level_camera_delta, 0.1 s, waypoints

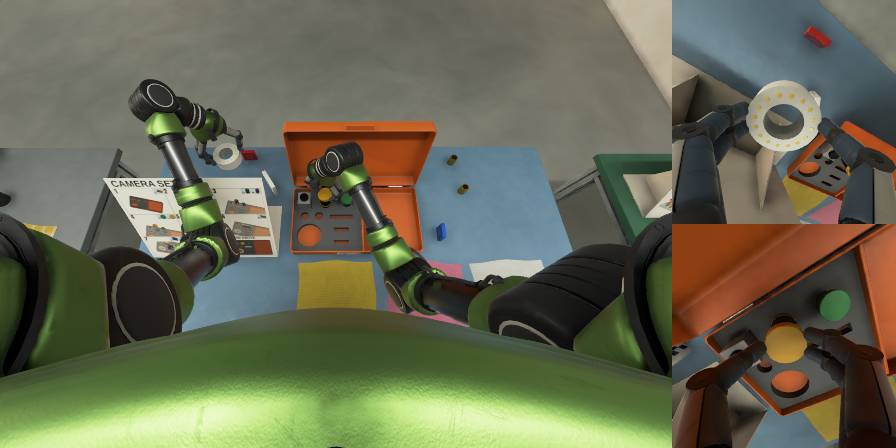R -38 760 407, 3 100 -2, 91 -3 -41, 40, tips 0 -28 144, 12 29 146, -12 29 146. L -338 651 485, 1 100 0, 88 0 47, 72, tips 0 45 145, 12 -44 146, -12 -44 146. Base. Head 0 69. Camera 854, 0 93 36, 100 0 0

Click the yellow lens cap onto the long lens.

R501506500500500500486t500513497i500488498m500489498 L501499500500500500486t500482498i500515499m500515498 B499500500 E500499
